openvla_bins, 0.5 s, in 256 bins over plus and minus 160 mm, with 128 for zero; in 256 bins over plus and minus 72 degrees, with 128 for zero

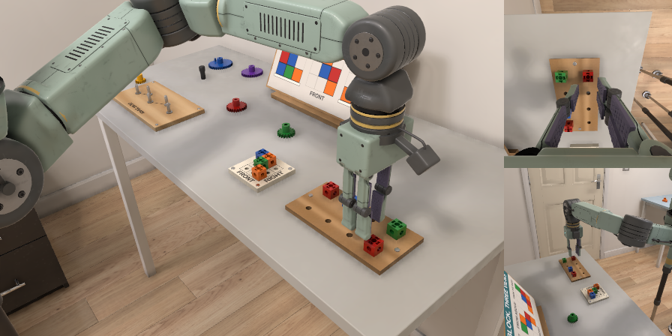R 163 66 620, 7 83 55, -81 37 -46, 31. Camera 475, -8 -83 -55

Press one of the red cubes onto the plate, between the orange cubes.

133 136 124 128 126 127 66
